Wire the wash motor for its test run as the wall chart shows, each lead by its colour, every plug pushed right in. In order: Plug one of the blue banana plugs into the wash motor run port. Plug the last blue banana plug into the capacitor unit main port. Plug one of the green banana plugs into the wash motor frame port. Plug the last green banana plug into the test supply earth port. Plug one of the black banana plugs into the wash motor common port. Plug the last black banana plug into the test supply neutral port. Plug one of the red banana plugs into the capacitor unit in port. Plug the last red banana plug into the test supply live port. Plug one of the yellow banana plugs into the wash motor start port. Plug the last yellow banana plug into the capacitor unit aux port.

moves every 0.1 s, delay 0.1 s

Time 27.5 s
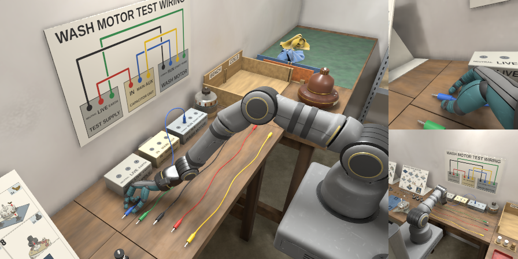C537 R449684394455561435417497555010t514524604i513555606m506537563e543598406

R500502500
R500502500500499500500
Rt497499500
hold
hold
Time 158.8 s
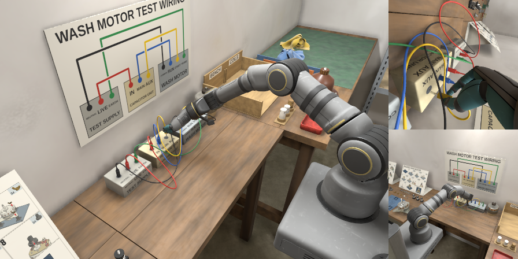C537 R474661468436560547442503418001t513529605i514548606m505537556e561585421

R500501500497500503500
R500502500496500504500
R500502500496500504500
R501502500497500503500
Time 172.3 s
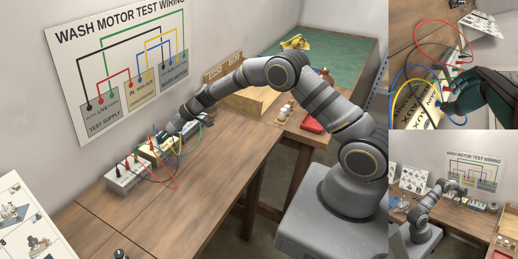C537 R475663455460583538430499428022t512523605i518559606m504556606e556578413

R495514505t500500499i500499500m500499500
R496510504t501507498i500496499m500496499
Rt500501500i500497500m500499500
Rt500504499i500496499m500498499
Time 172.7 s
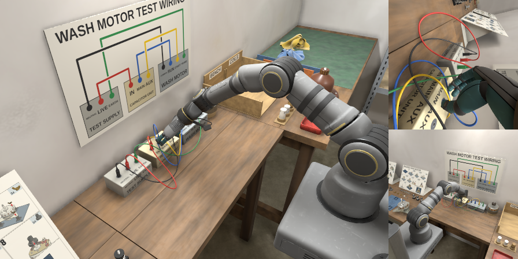C537 R473666456460583538430499428015t513527604i518555605m504554605e555582414

Rt501508498i500494498m500497499
Rt500498500i500501500m500501500
Ri500502501m500501501
hold
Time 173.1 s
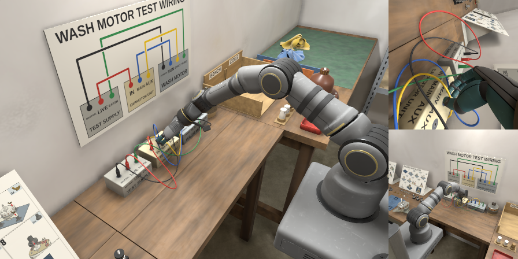C537 R473667456460583538430499428013t513528604i518553605m504553605e555582414

Rt500502501i500497500m500496500
Rt500503501i500495500m500495500
Rt500504501i500495500m500495500
Rt500505500i500495500m500495500
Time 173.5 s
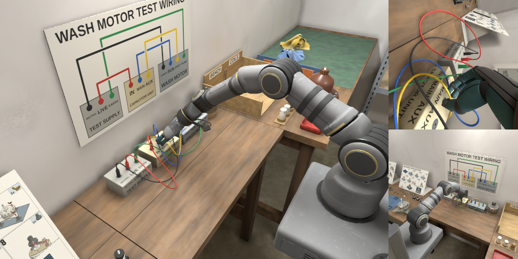C537 R473667456460583538430499428009t513528605i518550605m504550605e555582414

Rt500506500i500495500m500495500
Rt500506500i500495500m500494500
Rt500505500i500494500m500494500
Rt500506500i500494499m500494500
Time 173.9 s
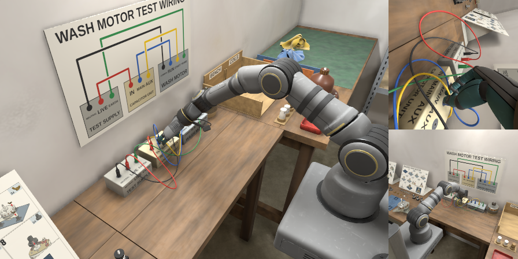C537 R473667456460583538430499428000t513533605i518545606m503544606e555582414

Rt500508499m500495499
Rt501511497i499494498m500495497
R501496501t502518494i499490496m501492496
R501488503t502521493i498488495m501491496
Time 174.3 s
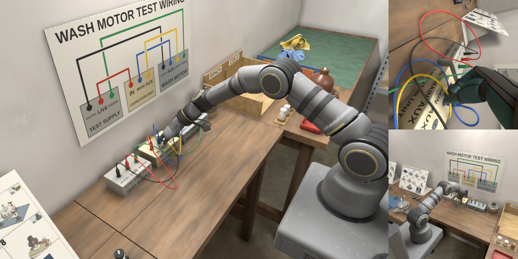C537 R473667456460583538430499428000t512534606i518542606m503542607e555582414

R502477506
R503465509
R504456513i501488495
R505451515
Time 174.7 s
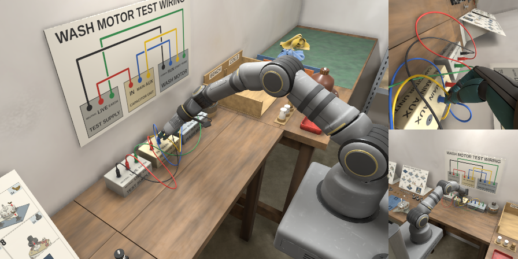C537 R474658459460583538430499428000t510534606i514541605m503540606e556579412

R505450517t504521493
R504450518
R503450520
R503450520
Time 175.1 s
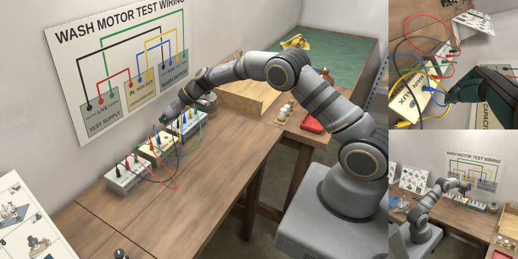C537 R475643464460583538430499428000t510534606i515541605m503540606e557574411

R503451519
R503453516
R502454513
R502456511
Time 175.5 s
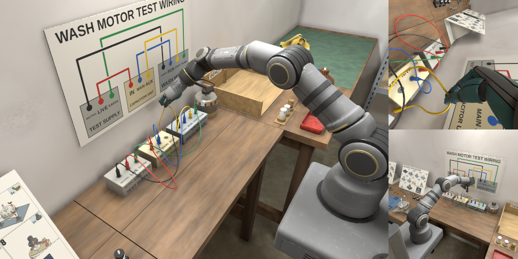C537 R476629469460583538430499428000t511534606i515541605m503540606e558574411

R502457509
R501458507
R501461506
R501466505
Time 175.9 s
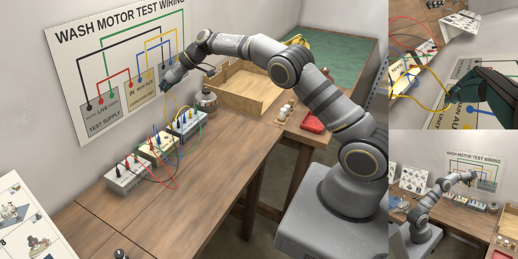C537 R476618471460583538430500428000t511534606i515541605m503540606e559574412

R501474504
R501484503
hold
hold
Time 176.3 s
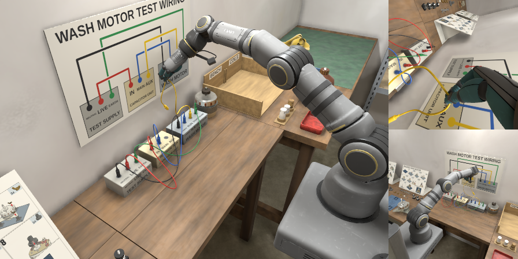C537 R476610472460583538430500428000t511534606i515541605m503540606e559575413

hold
hold
hold
hold
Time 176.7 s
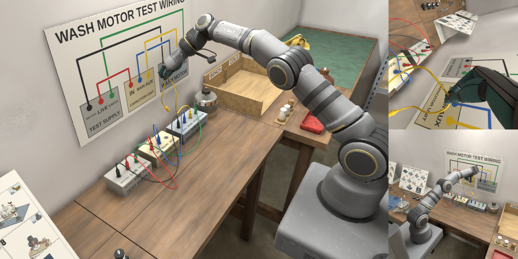C537 R476610472460583538430499428000t511534606i515541605m503540606e559575413

hold
hold
hold
hold
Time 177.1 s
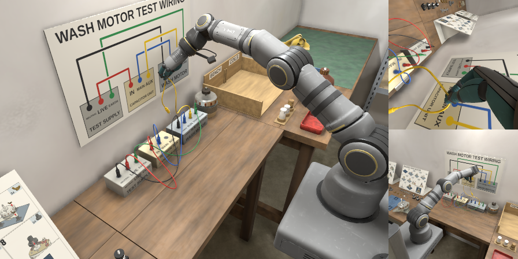C537 R476610472460583538430499428000t511534606i515541605m503540606e559575413

hold
hold
hold
hold
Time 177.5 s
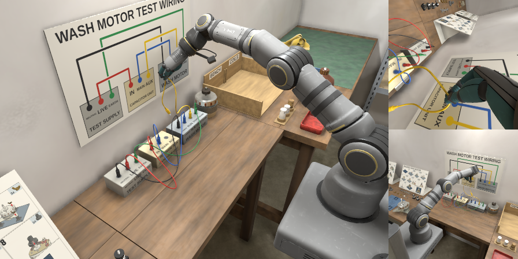C537 R476610472460583538430499428000t511534606i515541605m503540606e559575413

hold
hold
hold
hold
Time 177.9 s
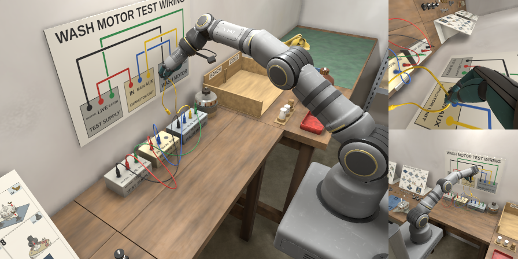C537 R476610472460583538430499428000t511534606i515541605m503540606e559575413

hold
hold
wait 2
R505499494501497500500
R510498486501493500500
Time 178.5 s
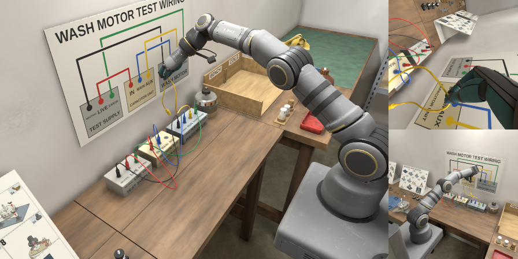C537 R476610472460583538430499428000t511534606i515541605m503540606e559575413

R519496474501487500500e515470487
R527496464500481500500
R534499460500477500500
R537503459500474500500
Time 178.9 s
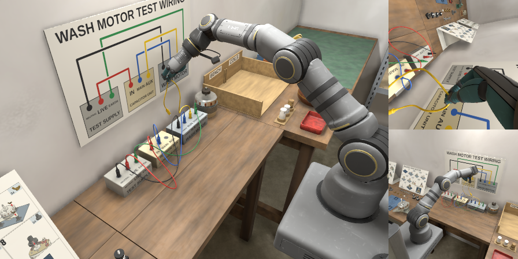C537 R482609465455583534440500420000t511534606i515541605m503540606e564565408

R538509464500473500500
R537514468500472499500
R537517472500472499500
R536519475499471499500
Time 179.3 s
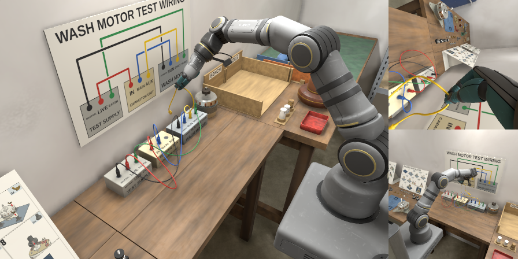C537 R493612452447583519467501405000t511534606i515541605m503540606e569560406

R536519476499472499500
R536520476499472499500
R537522476499472500500
R537526477500473500500
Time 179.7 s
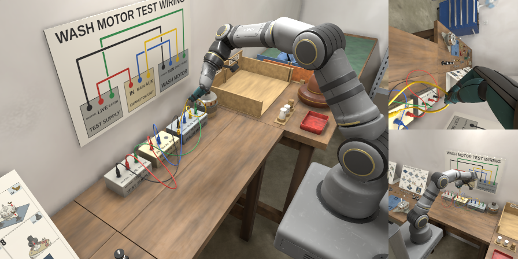C537 R504618444444583503496501400000t511534606i514541605m503540606e570559406

R536530479500476500500
R533533482500479499500
R531534484500482499500
R530535486500484499500
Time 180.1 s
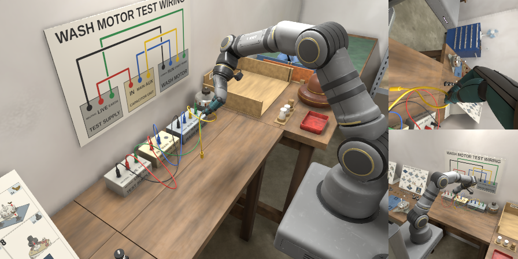C537 R513626438444583491517501401000t511534606i514541605m503540606e571559406

R530534492500487499500
R530531499
R528525511500499499500
R526518521500506500500
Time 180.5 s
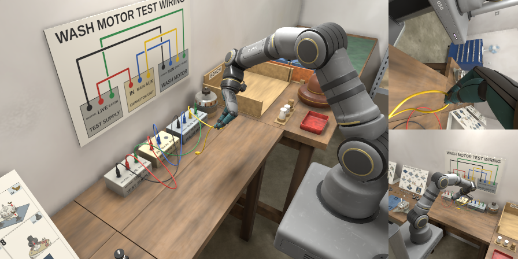C537 R522637435446583484530501404000t511534606i514541605m503540606e571560408

R524513529500510500500
R523512533500513500500
R522513536500513500500e510511519
R521516537500514500500
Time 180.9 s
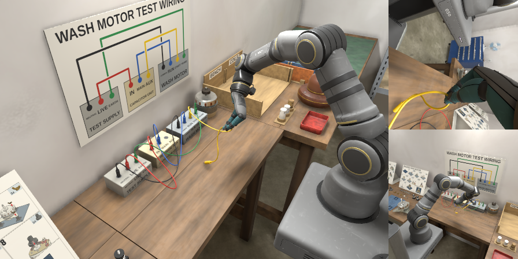C537 R529641443445583489520501402000t511534606i514541605m503540606e574562412

R521518538500514500500
R521520538500514500500
R521521538500513500500
R521521539500513500500
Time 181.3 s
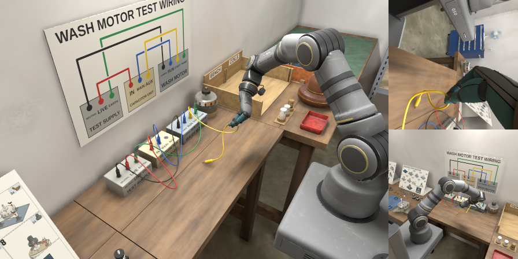C537 R537647456444583497505500400000t511534606i515541605m503540606e576567419

R521521539500513500500
R521521538501514500500
R520522537501513500500
R519523535501513500500
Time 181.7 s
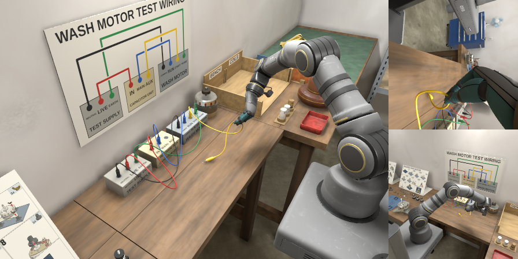C537 R543654468444583505491500400000t511534606i515541605m503540606e579575425

R517524534500512500500
R516525532500512500500
R515525531500511500500
R515526530501511500500
